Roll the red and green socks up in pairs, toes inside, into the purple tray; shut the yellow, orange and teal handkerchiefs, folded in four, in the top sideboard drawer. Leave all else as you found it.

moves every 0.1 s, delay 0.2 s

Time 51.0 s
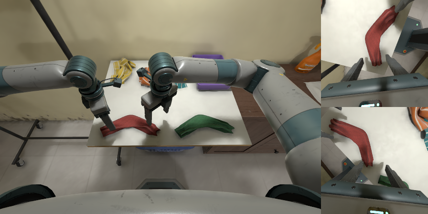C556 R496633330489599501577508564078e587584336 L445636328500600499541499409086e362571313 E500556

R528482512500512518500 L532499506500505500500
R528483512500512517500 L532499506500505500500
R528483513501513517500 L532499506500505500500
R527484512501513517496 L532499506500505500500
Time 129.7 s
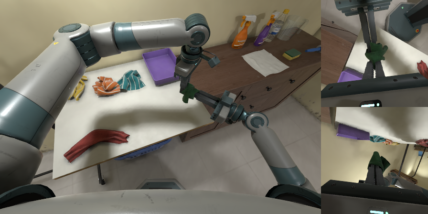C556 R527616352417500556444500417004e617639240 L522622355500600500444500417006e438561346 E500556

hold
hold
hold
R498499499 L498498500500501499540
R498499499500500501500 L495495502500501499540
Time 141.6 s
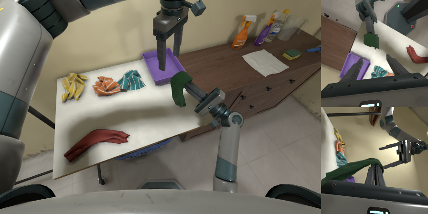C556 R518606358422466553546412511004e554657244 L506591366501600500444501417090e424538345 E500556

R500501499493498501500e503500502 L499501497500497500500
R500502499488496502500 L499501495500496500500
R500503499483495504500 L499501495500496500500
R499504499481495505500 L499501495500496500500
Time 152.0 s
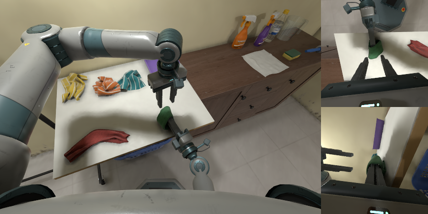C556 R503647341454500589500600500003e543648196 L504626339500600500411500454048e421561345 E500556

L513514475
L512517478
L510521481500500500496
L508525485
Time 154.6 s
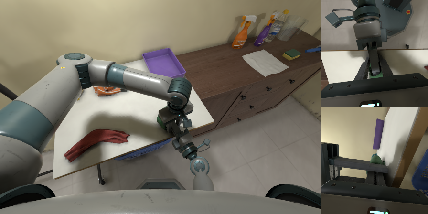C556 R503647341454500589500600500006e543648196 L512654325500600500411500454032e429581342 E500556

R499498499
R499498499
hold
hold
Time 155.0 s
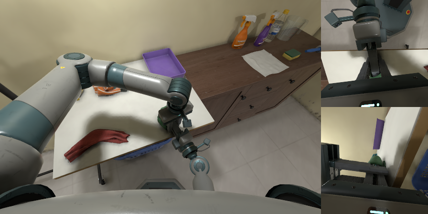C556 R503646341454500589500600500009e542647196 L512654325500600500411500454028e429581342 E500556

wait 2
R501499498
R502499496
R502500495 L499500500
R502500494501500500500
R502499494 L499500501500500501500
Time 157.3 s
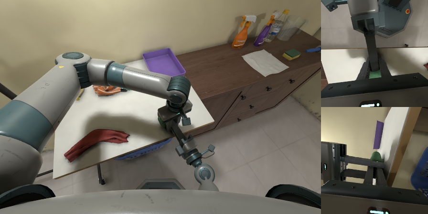C556 R507647334454500589500600500009e551645190 L511654327499600500411499454028e428580342 E500556

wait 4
R500499497
R501499496
R502499493
R503499492
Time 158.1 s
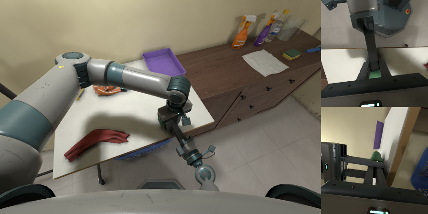C556 R507647333454500589500600500009e551645189 L511654327499600500411499454028e428580342 E500556

R504499491
R504499491
R504499490
R504499490
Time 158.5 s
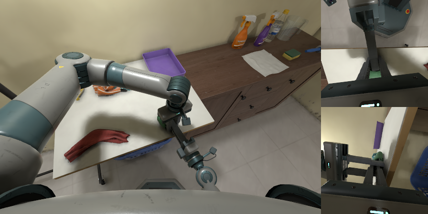C556 R508647331454500589500600500009e554644187 L511654327499600500411499454028e428580342 E500556

R505499490
R505499491
R504499491e508496493
R504499491e507496493
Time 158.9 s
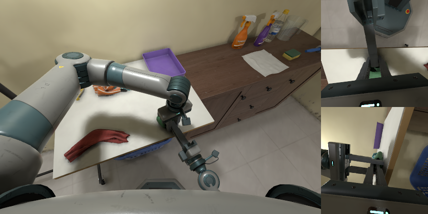C556 R510646328454500589500600500009e558642184 L511654327499600500411499454028e428580342 E500556

R504499491e508495493
R504499490e510495494
R504498490e511495494
R504498490e511496494
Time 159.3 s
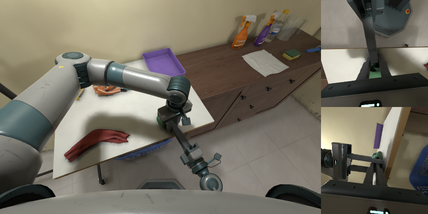C556 R511647325454500589500600500009e561641182 L511654327499600500411499454028e428580342 E500556

R504498491e511496494
R504498491e511496494
R504498491
R504498491
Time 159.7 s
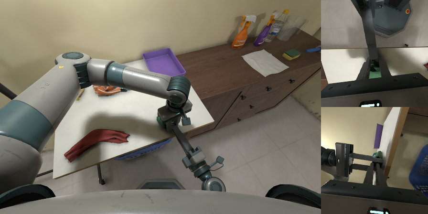C556 R513646322454500589500600500009e565639180 L511654327499600500411499454028e428580342 E500556

R504498492
R503499494
R501499496
hold
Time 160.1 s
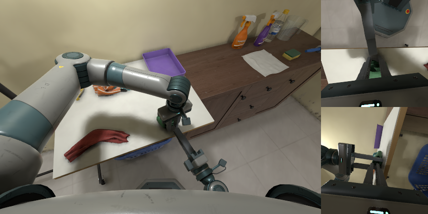C556 R514646319454500589500600500009e568637178 L511654327499600500411499454028e428580342 E500556

hold
R500499499
hold
L500499499500500500505
L501496496
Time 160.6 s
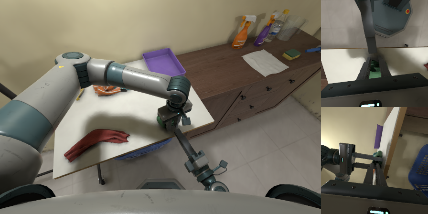C556 R515645319454500589500600500009e568637177 L511654327499600500411499454028e428580342 E500556

L501492494500500499512
L501485495
L500479497500499499512
L500475499
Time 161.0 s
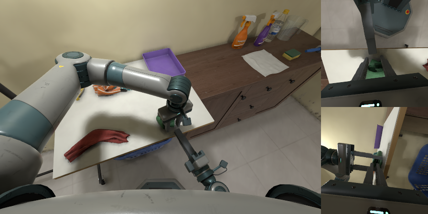C556 R515645319454500589500600500009e568637177 L511652325500600500411500454045e428579343 E500556

L499473500500500500514
L497473500
L497474502500500500514
L494477505
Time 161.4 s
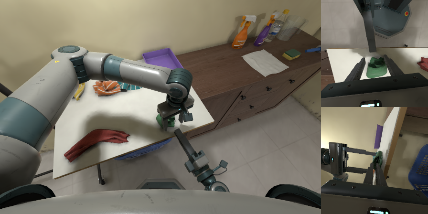C556 R515645319454500589500600500009e568637177 L511643326500600500411500453071e428574344 E500556

L491481510500500500510
L489485516
L488489518500500501505
L489492516
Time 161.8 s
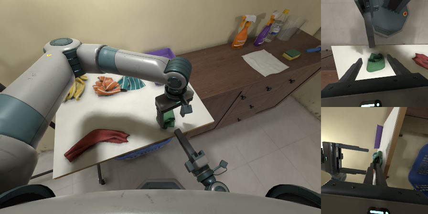C556 R515645319454500589500600500009e568637177 L508636329501600500411500453095e425569345 E500556

L491494513
hold
hold
L499499500
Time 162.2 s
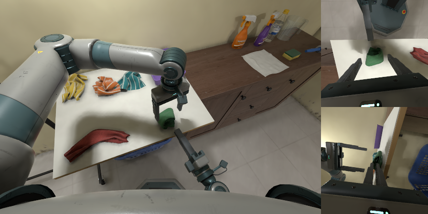C556 R515645319454500589500600500009e569637177 L505634334500600500412500453100e422567344 E500556

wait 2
L500501498504501501505
L501503497507502503506
L501507496513503506500
L501509496516503508504e530492504
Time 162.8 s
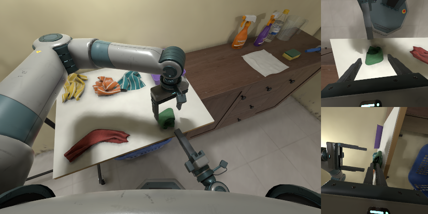C556 R515645319454500589500600500009e569637177 L505634334499600502411500454106e423566345 E500556

L500511497519504509500
L500512499520504509504
L499513500519504508500e540491501
L499515502518504508500e540487501
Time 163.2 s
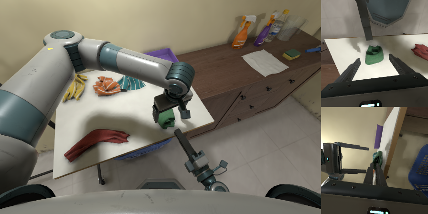C556 R515646319454500589500600500009e568637177 L505638333490597521409500458114e434565346 E500556

L498517503512503506500e528493500
L498521503e515502499
L498523503e504512498
L498523503501500500503e498514499
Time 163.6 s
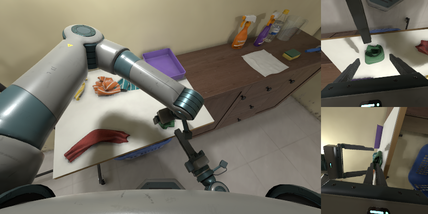C556 R515646319454500589500600500009e568637178 L505644334483590540408500462114e444562346 E500556

L498520503e499514498
L498515502500500499497e496509499
hold
L499503500
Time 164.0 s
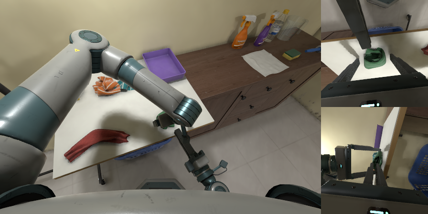C556 R515645319454500589500600500009e568637177 L505651336483590541408500462114e444567345 E500556

hold
hold
hold
hold
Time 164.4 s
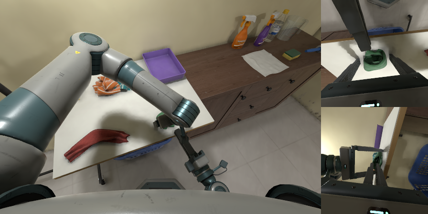C556 R515645319454500589500600500009e568637177 L504653336484590540408500462112e444567345 E500556

hold
L500499499500500500489
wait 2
L499499499
L499499499501500500490
hold
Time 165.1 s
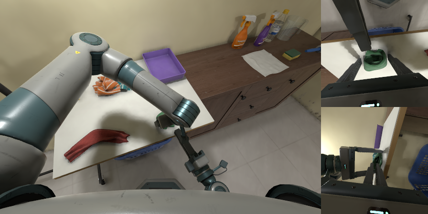C556 R515645319454500589500600500009e568637177 L505653336484590540408500462101e444567345 E500556

hold
L499499499500500500500
hold
hold
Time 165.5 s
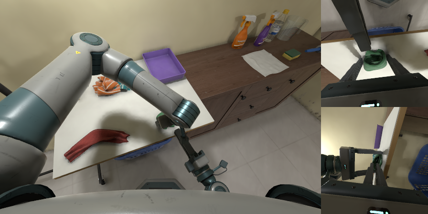C556 R515645319454500589500600500009e568637177 L504653336484590541408500462091e444567345 E500556

hold
hold
hold
hold
hold
hold
hold
L500499499
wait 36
L499499499500500500490
hold
L499499499500500500497
hold
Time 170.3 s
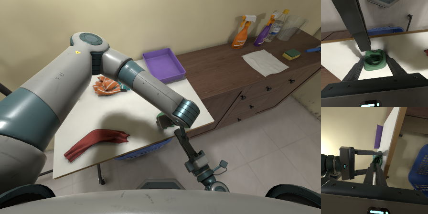C556 R515645319454500589500600500009e568637177 L504653336483590541408500462081e444567345 E500556

L500499500500500500492
hold
L500499499500500500497
hold
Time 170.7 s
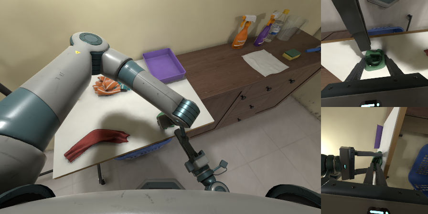C556 R515645319454500589500600500009e568637177 L504653336483590541408500462070e444567345 E500556

L499499499500500500492
L499499499
hold
hold
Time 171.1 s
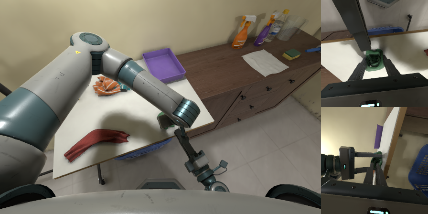C556 R515645319454500589500600500009e568637177 L504653336483590540408500462059e444567345 E500556

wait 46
L499499499500500500490
hold
hold
L499499499500500500497
hold
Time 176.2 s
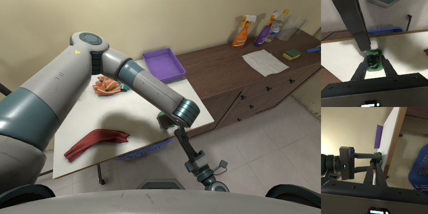C556 R515645319454500589500600500009e568637177 L504653336483590540408500462049e444567345 E500556

hold
L500499499501500500492
hold
L500499499500500500497
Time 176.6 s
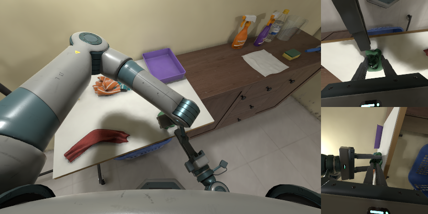C556 R515645319454500589500600500009e568637177 L504653336483590540408500462038e444567345 E500556

hold
hold
hold
hold
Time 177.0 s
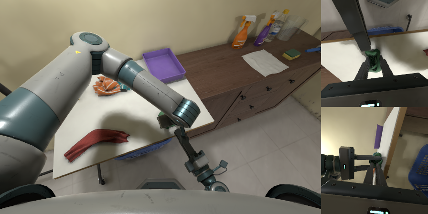C556 R515645319454500589500600500009e568637177 L504653336483590540408500462036e444567345 E500556

hold
L499499499500500500497
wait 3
L499500500500500500495
hold
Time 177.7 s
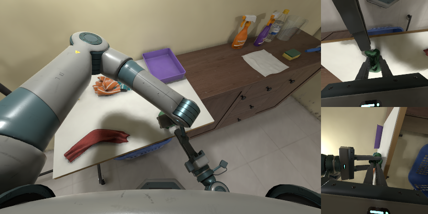C556 R515645319454500589500600500009e568637177 L504653336483590540408500462033e444567345 E500556

hold
hold
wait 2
L500495500
L500491500
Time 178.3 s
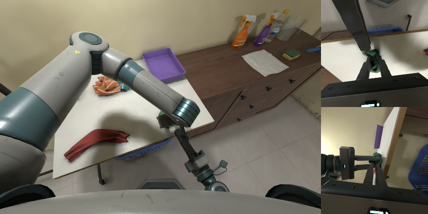C556 R515645319454500589500600500009e568637177 L504653336483590540408500462028e444567345 E500556

L499484502
L499480504
L499478506501500500500
L499477508
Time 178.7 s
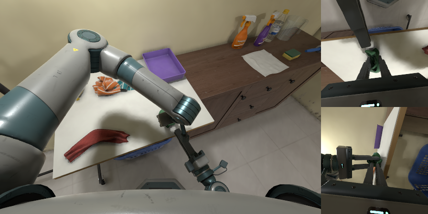C556 R515645319454500589500600500009e568637177 L504648337483590540408500462028e443564346 E500556

L498478510
L498479512
L498481514
L498483515
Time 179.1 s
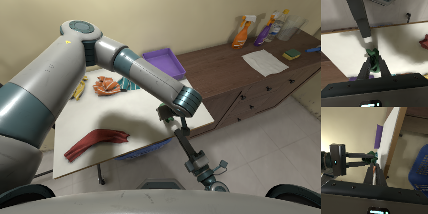C556 R515645319454500589500600500009e568637177 L504641340483590541408500462028e441558347 E500556

L498483517
L498484518
L498486519
L498488519
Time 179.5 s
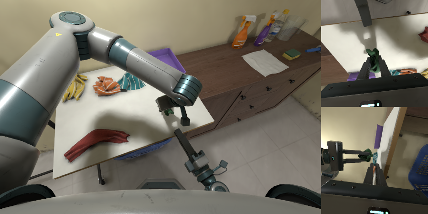C556 R515645319454500589500600500009e568637177 L503635347483590541408500462028e438553347 E500556

L498491517
L498493513
hold
L499497503
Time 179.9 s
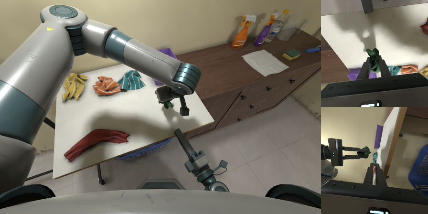C556 R515645319454500589500600500009e568637177 L503632353483590541408500462028e435550347 E500556

hold
hold
hold
R501495499502500497505 L499497503500501500500
R503490500504500493500 L499494507500502500500
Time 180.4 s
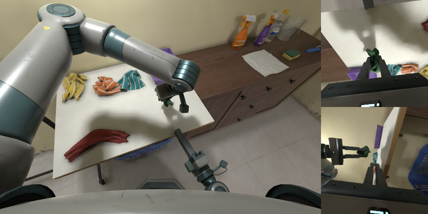C556 R515645319454500589500600500009e568637177 L503632354483590541408500462028e435550347 E500556

R505483501507499488500 L499491513500503500500
R507479501509499484500 L500489518500504500500
R508477502510499482500 L500488522500504500500
R509478502510499481505 L500488523501504500500
